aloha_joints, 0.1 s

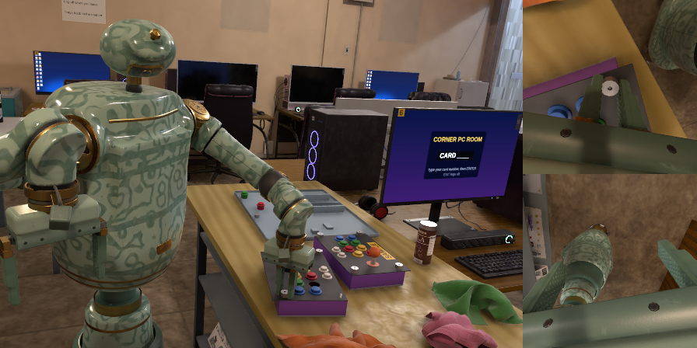R joints -41 77 70 131 158 -146 114, 274 -436 1111, 0 1 -100, -40 -92 -1, 110. L joints 62 16 -67 90 101 -125 -164, 462 52 905, -1 0 -100, -100 4 1, 19. Torso joints 361. Base. Camera 765 -868 1463, -37 89 -27, 91 41 7
[1.076, 0.271, -1.175, 1.568, 1.760, -2.186, -2.860, 0.17, -0.712, 1.348, 1.217, 2.289, 2.750, -2.556, 1.992, 1.00, 0.361, 0.000, 0.000, 0.000]

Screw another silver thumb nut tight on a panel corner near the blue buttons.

[1.086, 0.279, -1.190, 1.576, 1.754, -2.162, -2.664, 0.31, -0.712, 1.348, 1.216, 2.289, 2.750, -2.556, 1.992, 1.00, 0.361, 0.000, 0.000, 0.000]
